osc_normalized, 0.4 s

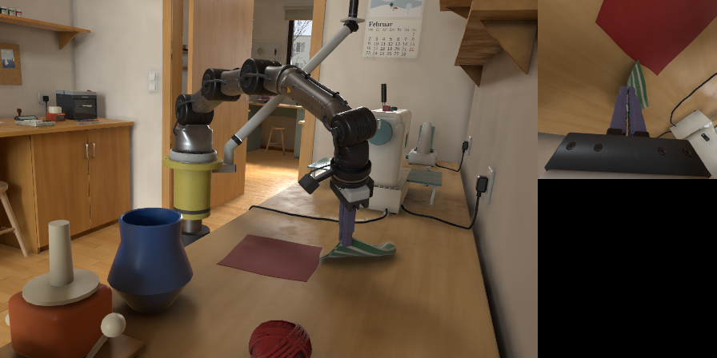R 557 180 63, -28 23 -93, -95 6 31, 3. Camera 1186 -254 341, -90 38 -22, 38 92 6

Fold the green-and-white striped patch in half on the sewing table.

[-0.145, 0.067, 0.368, -0.297, 0.059, -0.258, 0.90]
